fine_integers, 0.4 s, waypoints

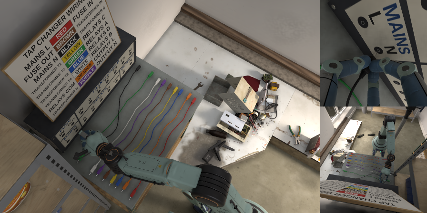R 690 63 61, 81 -13 -57, 23 -83 52, 2, tips 0 -13 145, 1 1 140, -11 6 146. Base. Camera 298 244 1246, 16 -36 -92, -84 -54 7
69014,6284,6065,24089,6403,11904,190,0,-1331,14510,87,51,14011,-1103,595,14561,0,0,0

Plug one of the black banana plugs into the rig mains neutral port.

68618,6150,5950,24086,6389,11912,0,-100,-230,13909,193,205,14110,3,-799,13560,-21,-4,1
